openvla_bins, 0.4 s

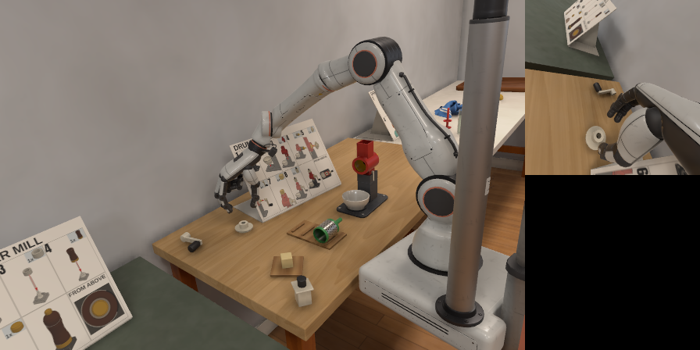R -73 101 1276, 11 92 38, -99 15 -6, 60, tips 21 26 177, 33 107 178, 9 107 178, -14 57 94, -31 55 84. Base. Camera 1480, -11 -92 -37

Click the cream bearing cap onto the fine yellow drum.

130 141 134 128 128 128 93 128 133 128 128 124 128 128 124 128 128 128 128 128 128 128 128 128 128
